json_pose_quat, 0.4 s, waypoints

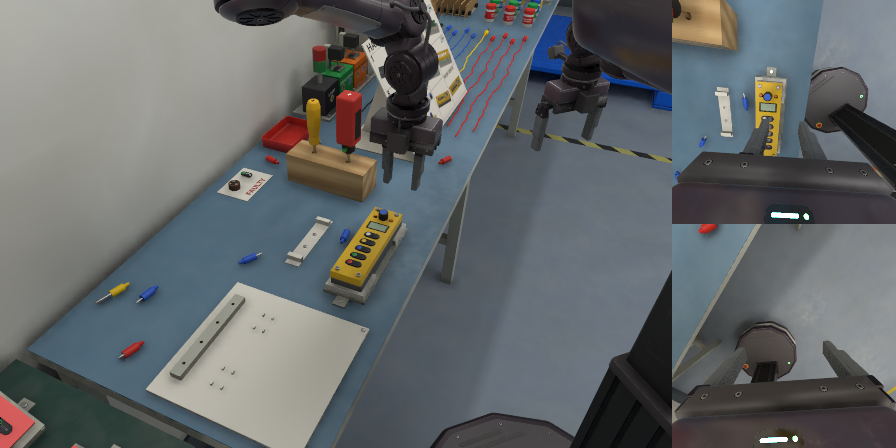R 403 -186 935, 0 0 -100, 0 -100 0, 110. L 371 179 943, 0 0 -100, -71 -71 0, 41. Base. Camera -353 550 1493, 74 -25 -63, -33 -94 -1
{"right": {"position": [0.403, -0.186, 0.935], "rotation": [0.000, 1.000, 0.000, -0.001], "gripper": 0.110}, "left": {"position": [0.371, 0.179, 0.943], "rotation": [0.002, -0.924, 0.383, -0.001], "gripper": 0.041}, "base": [0.000, 0.000, 0.000]}

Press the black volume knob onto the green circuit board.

{"left": {"position": [0.320, 0.160, 0.966], "rotation": [0.002, -0.924, 0.383, 0.001]}}
